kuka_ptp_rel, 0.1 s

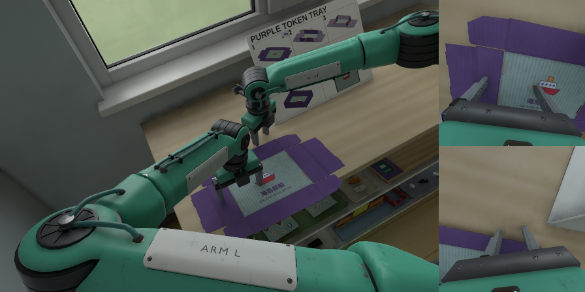R joints 86 -10 -100 55 -92 80 -137, 645 161 21, 6 -2 -100, 38 -93 4, 44. L joints 104 58 -123 115 88 -68 53, 507 311 14, 0 0 -100, -4 -100 0, 104. Torso joints 502. Base. Camera 110 440 633, 67 -17 -72, -42 -89 -18

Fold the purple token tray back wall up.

R: PTP_REL {A1 0.28, A2 0.53, A3 0.01, A4 1.73, A5 -0.03, A6 0.10, A7 1.18}
L: GRIP(105.0)
